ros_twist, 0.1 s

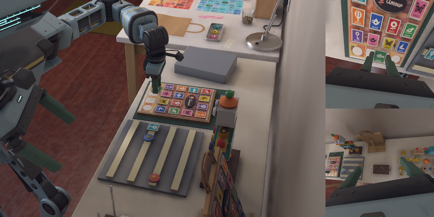R 609 -209 452, 54 36 -76, 50 -87 -5, 110. L 372 473 68, 0 1 -100, 32 -95 -1, 33. Base. Camera 1055 -569 951, -42 66 -62, 85 53 -1

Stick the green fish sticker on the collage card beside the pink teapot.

right_twist: {linear: {x: 0.000, y: 0.000, z: 0.000}, angular: {x: 0.00, y: 0.00, z: 0.00}}
right_gripper: {position: 0.110}
left_twist: {linear: {x: -0.071, y: 0.052, z: -0.030}, angular: {x: 0.00, y: 0.00, z: 0.00}}
left_gripper: {position: 0.027}
cmd_vel: {linear: {x: 0.000, y: 0.000}, angular: {z: 0.00}}
